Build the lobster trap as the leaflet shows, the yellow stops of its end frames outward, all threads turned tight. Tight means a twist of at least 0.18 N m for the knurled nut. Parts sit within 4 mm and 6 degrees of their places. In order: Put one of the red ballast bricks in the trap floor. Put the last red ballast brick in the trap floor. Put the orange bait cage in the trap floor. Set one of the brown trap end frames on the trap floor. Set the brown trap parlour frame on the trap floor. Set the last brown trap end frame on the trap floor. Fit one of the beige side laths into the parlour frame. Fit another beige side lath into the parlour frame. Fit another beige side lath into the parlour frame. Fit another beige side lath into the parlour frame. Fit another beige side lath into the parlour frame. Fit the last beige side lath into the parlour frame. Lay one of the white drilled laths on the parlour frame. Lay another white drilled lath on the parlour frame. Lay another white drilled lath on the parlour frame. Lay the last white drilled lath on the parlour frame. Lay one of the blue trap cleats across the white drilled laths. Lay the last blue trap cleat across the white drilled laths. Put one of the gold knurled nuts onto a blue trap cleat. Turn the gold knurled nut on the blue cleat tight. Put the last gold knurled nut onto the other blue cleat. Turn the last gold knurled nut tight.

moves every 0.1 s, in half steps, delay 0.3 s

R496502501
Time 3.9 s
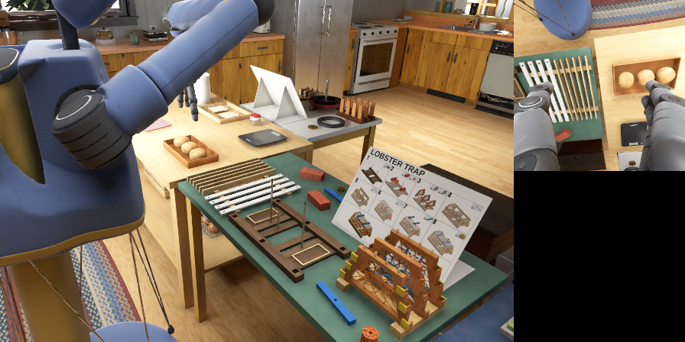C527 R435625629500600500461500592152t500408677i515590678m485590678e495520544

hold
Re518504489
Re519500491
Re521498492
Re523496494
Re523494494
R498502500e523492494
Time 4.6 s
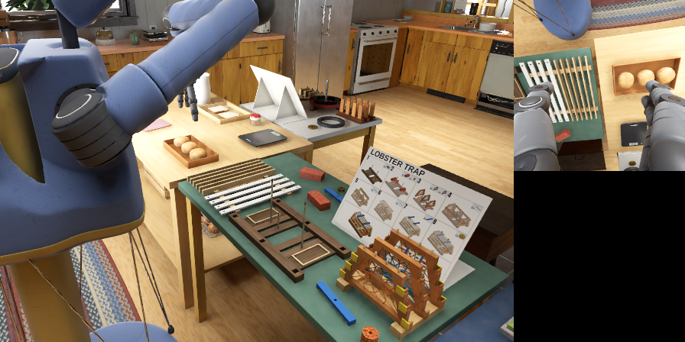C527 R435625629500600500461500592152t500408677i515590678m485590678e495519544

Re524492496
Re524490496
Re522490496
Re522490496
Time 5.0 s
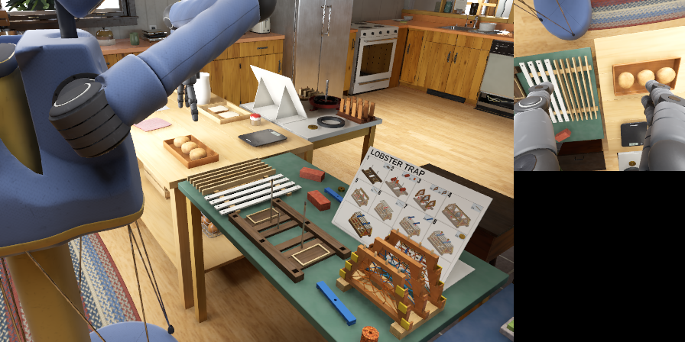C527 R435626629500600500461500592152t500408677i515590678m485590678e496517546

Re522488496
Re522488496
Re522488496
Re521490494
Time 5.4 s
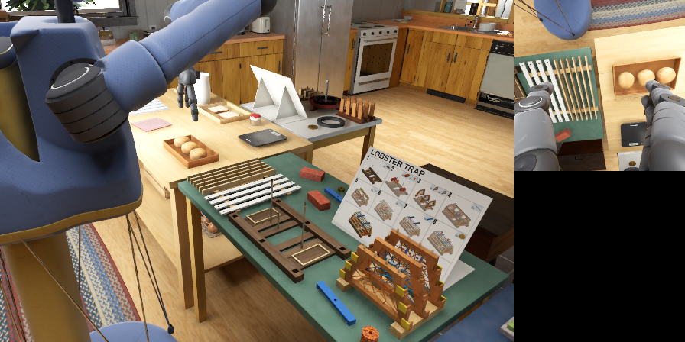C527 R435626629500600500461500592152t500408677i515590678m485590678e497513548

Re519492493
Re519496491
R496498503e519496491
hold
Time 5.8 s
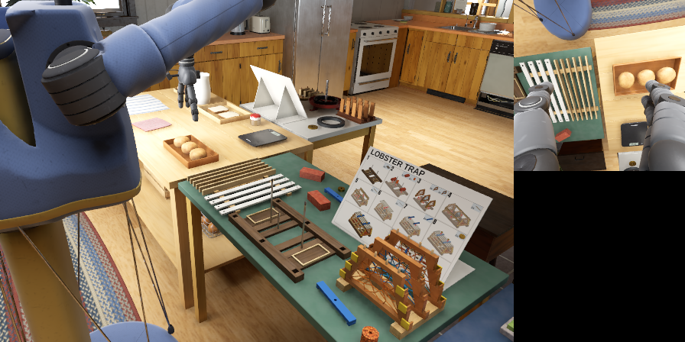C527 R435626629500600500461500592152t500408677i515590678m485590678e498510550

hold
hold
R498498500
hold
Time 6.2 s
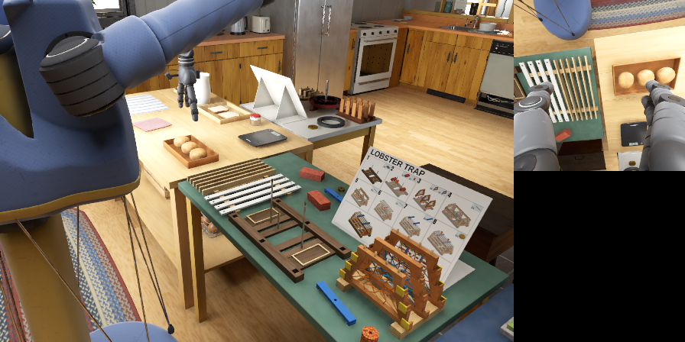C527 R435626629500600500461500592152t500408677i515590678m485590678e498508551

hold
hold
R502486500t500508500i500492500m500492500e511472480
R513476494500500498500t500512500i500488500m500488500e507446470
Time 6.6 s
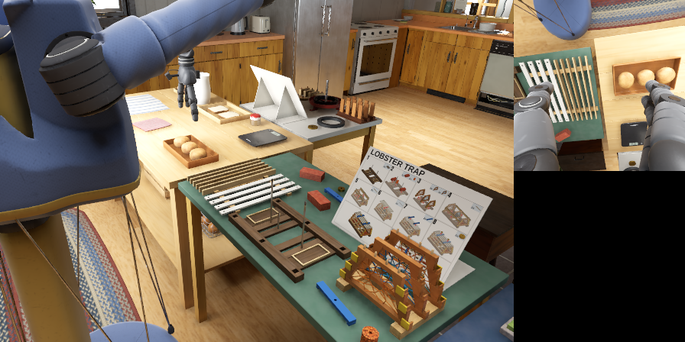C527 R435626629500600500461500592152t500408677i515590678m485590678e498508550

R543492480501500496500t500511500i500489500m500489500e530462454
R573524467501500496500t500508499i500490499m500490499e560498440
R596544457501500496500t500506499i500490499m500490499e574516434
R604550455503500495500t500506500i500496500m500496500e575520430
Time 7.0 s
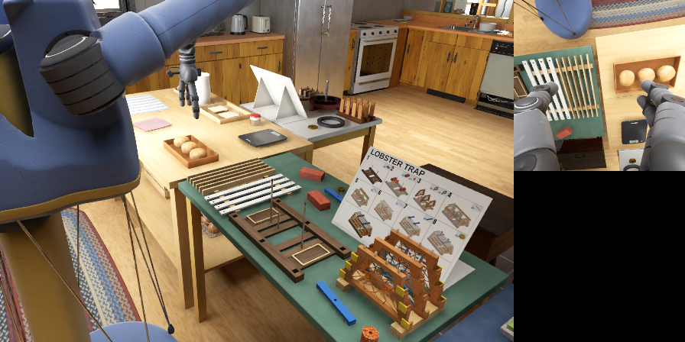C527 R437623628501600500461500592139t500418677i515580679m485580679e497502549

R602552455503500493500t500503500
R599550454501500494500t500503502i500494501m500494501
R597550454501498494500t500499500i500497500m500497500
R601550453503500493500t500501500i500499500m500499500e562522426
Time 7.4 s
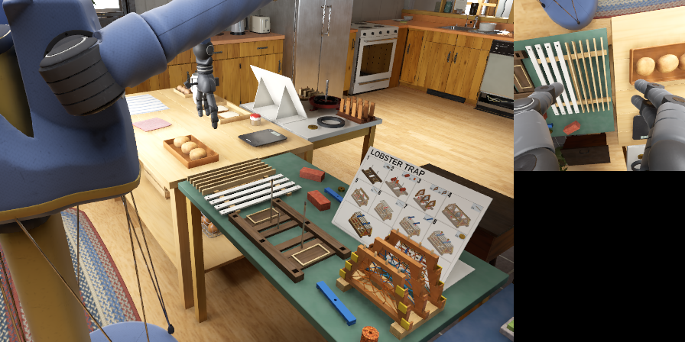C527 R458632618504600502461500592122t500426677i515571678m485571678e507502538

R603550453503500491500t500513500i500493500m500493500
R603550453503500491500t500503499i500501499m500501499
R601550453t500504500i500497500m500497500
R601550453501500494500t500495500i500504500m500504500e559546418
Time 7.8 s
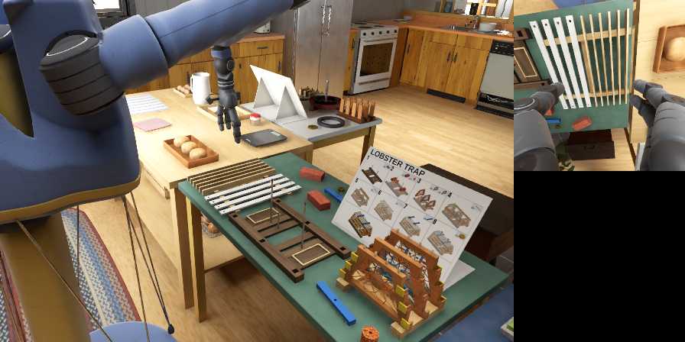C527 R480643608508600504461500592117t500428677i515568679m485568679e519506526

R601550453t500497500e556550417
R601550453501500496500e550544418
R601550453e545540421
R603550453e540540426
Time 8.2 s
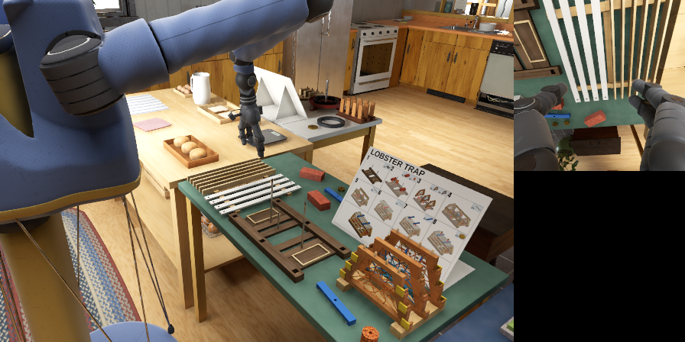C527 R503653598512599505460500592113t500432677i515567678m485567678e529513513

R604550455e536542429
R604550455e532542431
R601550453e529544434
R603548453e526544439
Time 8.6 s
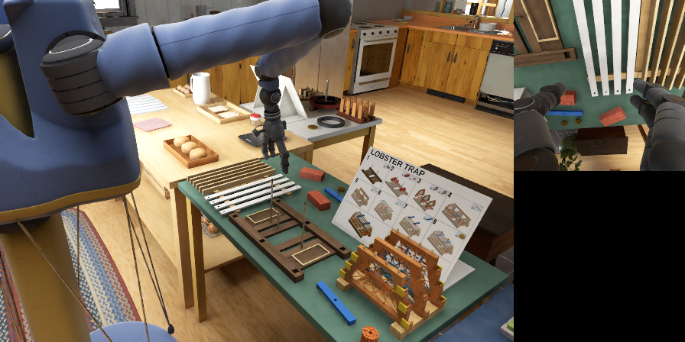C527 R522663589512599505460500592115t500430677i515568678m485568678e537520499

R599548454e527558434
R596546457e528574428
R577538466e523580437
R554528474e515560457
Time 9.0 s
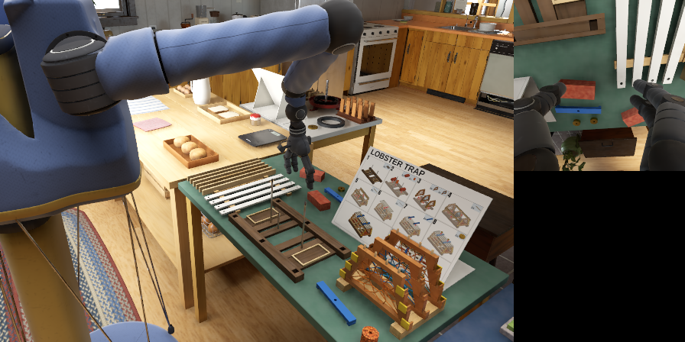C527 R548675578512599505460500592116t500430677i515568678m485568678e542526487

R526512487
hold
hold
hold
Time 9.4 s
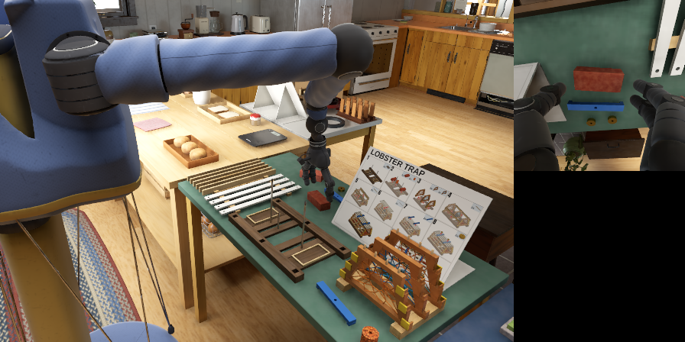C527 R562682571512599505460500592116t500430677i515568678m485568678e546538476

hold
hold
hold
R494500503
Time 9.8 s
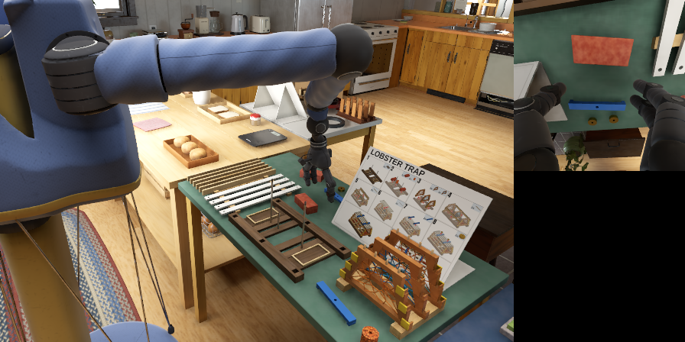C527 R563682571513599505460500592116t500430677i515568678m485568678e546539475

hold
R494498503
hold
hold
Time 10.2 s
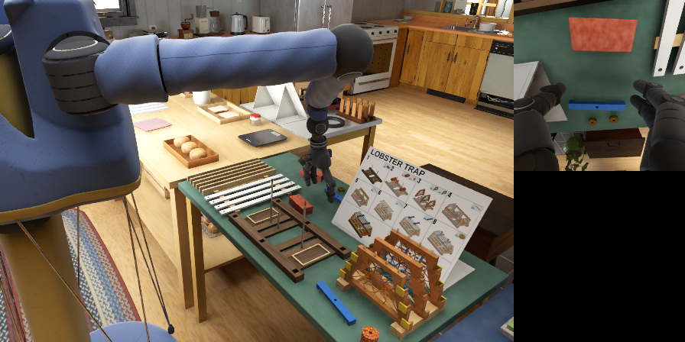C527 R563683571513599506460500592116t500430677i515568678m485568678e546539475

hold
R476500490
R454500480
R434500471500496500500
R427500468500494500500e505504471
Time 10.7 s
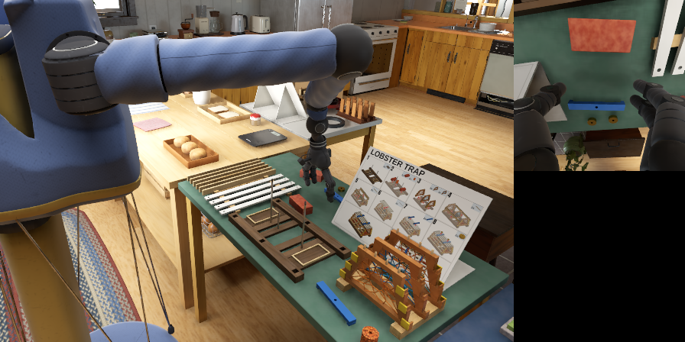C527 R563682571513599506460500592116t500430677i515568678m485568678e546539475

R434500471
R450500480500498500500
R472500491
hold
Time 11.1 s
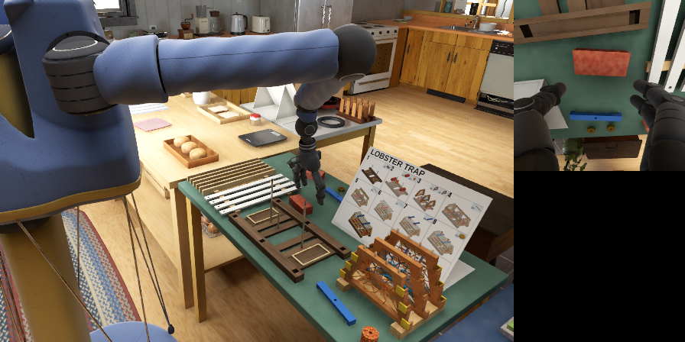C527 R551683565513599506458500591116t500430677i515568678m485568678e547538471

R498500500
hold
hold
R496498501
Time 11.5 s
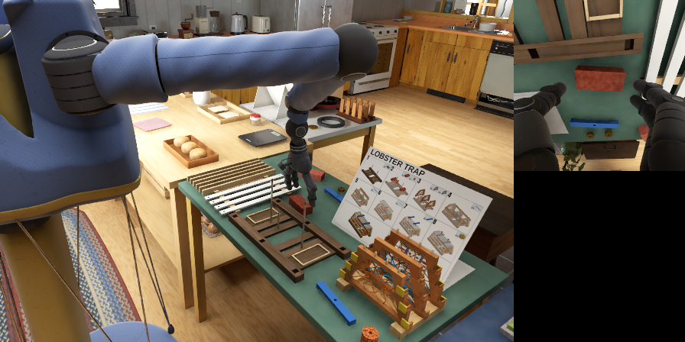C527 R545682562513599506457500591116t500430677i515568678m485568678e547538469

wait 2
R494516501498498500500
R492530501
R491534504
R494528503
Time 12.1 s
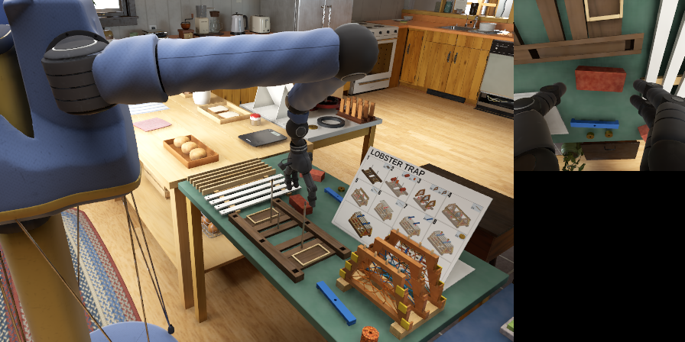C527 R545682562513599506458500591116t500430677i515568678m485568678e547538469

R496524501e502524498
R496522501
R496512503
hold
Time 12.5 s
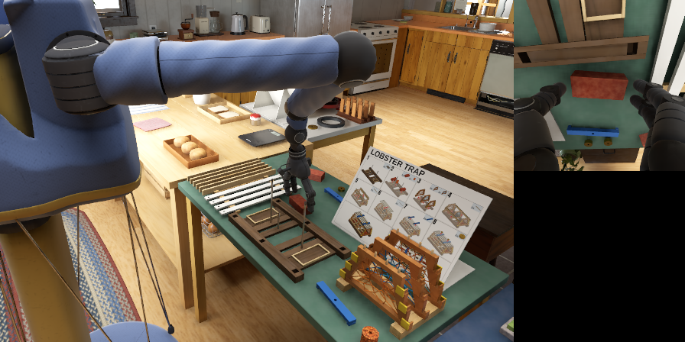C527 R544689563513599505457501590116t500430677i515568678m485568678e547542471

R498500500
Rt500506500i500497500m500497500
Rt500507500i500496500m500496500
Ri500496500m500496500
Rt500501500i500496500m500496500
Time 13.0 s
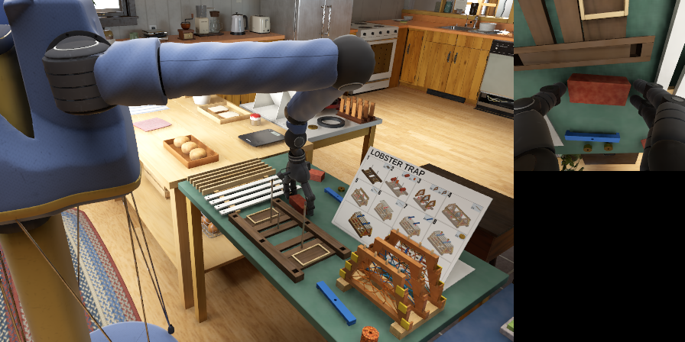C527 R544692563513599506457500590115t500430677i515568678m485568678e547544472

Ri500496500m500496500
Rt500501500i500496500m500496500
Rt500502500i500496500m500496500
Rt500503500i500496500m500496500
Rt500503500i500496500m500496500
Rt500500499i500495500m500495500
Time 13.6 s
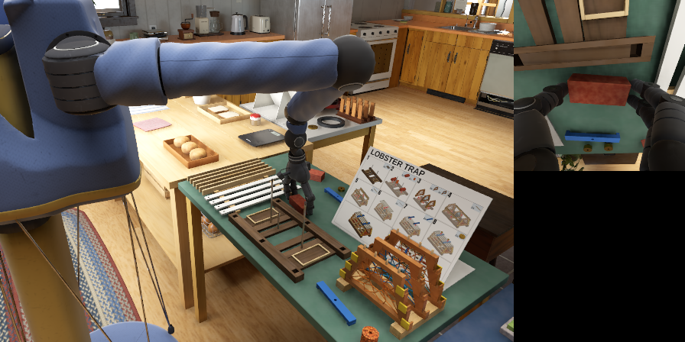C527 R544692563513599506457500590104t500436677i515562678m485562678e547544472

Ri500499500m500499500
Rt500510500i500493500m500493500
Rt500522499i500486499m500486499
Rt500529498i500480499m500480499
Rt500527498
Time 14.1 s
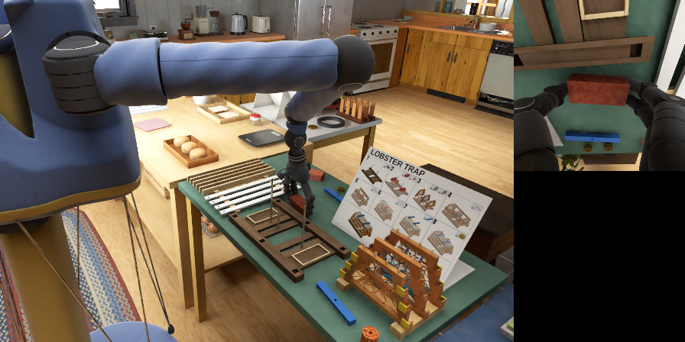C527 R544692563513599506457500590098t500437676i515558678m485557678e547544472

Rt500529497i500477498m500477498
hold
hold
R498478500
R498454498
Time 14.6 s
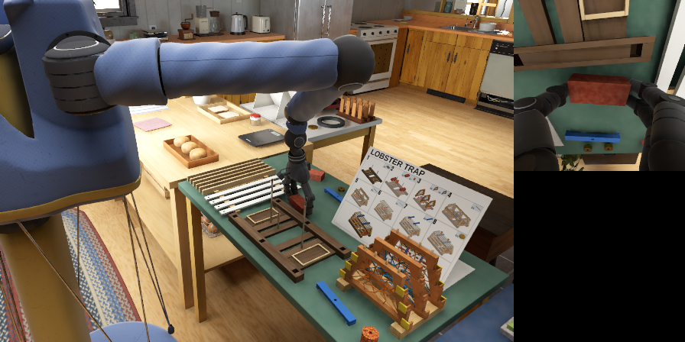C527 R544692563513599505457501590094t500440677i515557678m485557678e547544472

R498436486500494500500e503460459
R496428468500486500500e502454445
R500416443502464498500e501440413
R503412424501444496500e497436383
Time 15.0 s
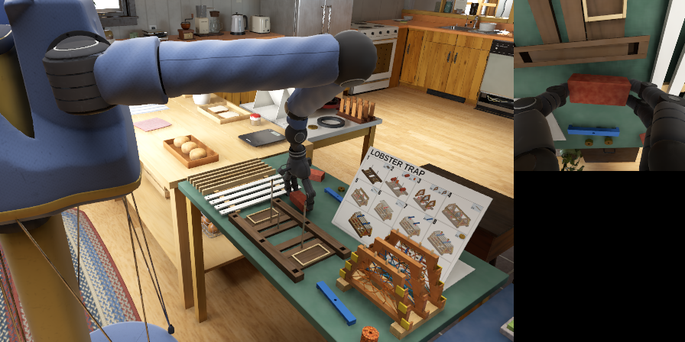C527 R544686562513599506456500590094t500441677i515557678m485557678e547541470

R503410414501434496500e490434366
R501412413502432498500e482438363
R503412414500432498500e475444360
R503416414502432498500e468452364
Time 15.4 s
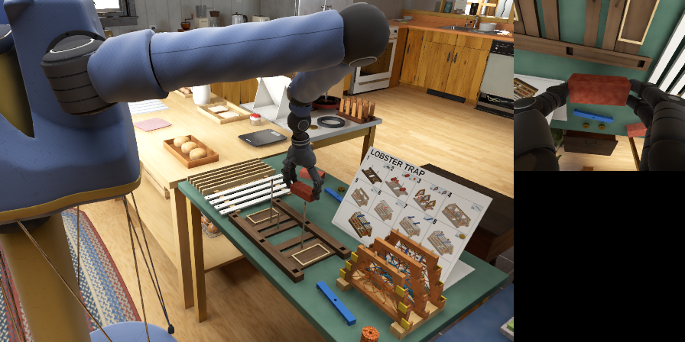C527 R545669549513599511431501573094t500441677i515557678m485557678e547527454

R503424414502432498500
R503432414502430498500
R503436412502430498500
R503438414504432499500e454506370
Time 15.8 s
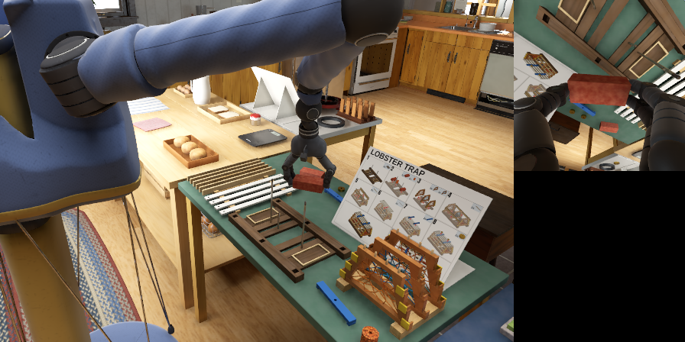C527 R546651530508598518405502531094t500441677i515557678m485557678e541512427

R503452416504432499500e460548369
R505474414502434500500e466572380
R504504408502442502500e470586398
R504528410502454502500e468570414
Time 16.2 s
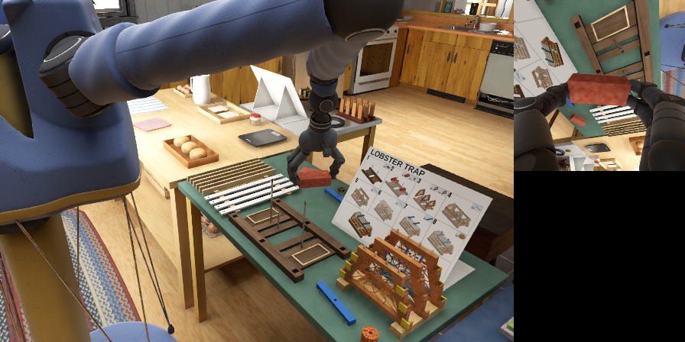C527 R546638512500597523402504480094t500441677i515557678m485557678e532506400

R501554427500474500500e480560445
R499566451
R498572476e503568485
R497572492e509568496
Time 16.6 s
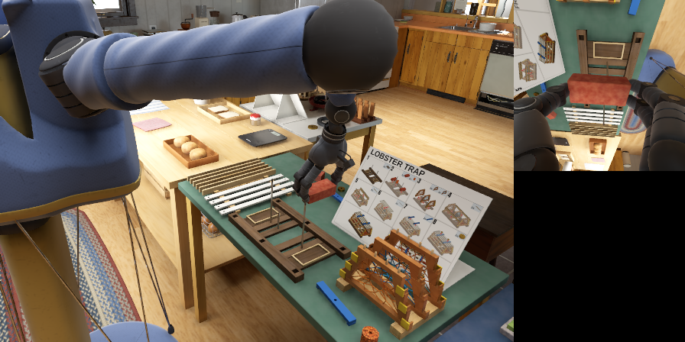C527 R547641493490597523417505445094t500441677i515557678m485557678e524519377

R496572501
R496570503500500500500
R496570501
R498568500
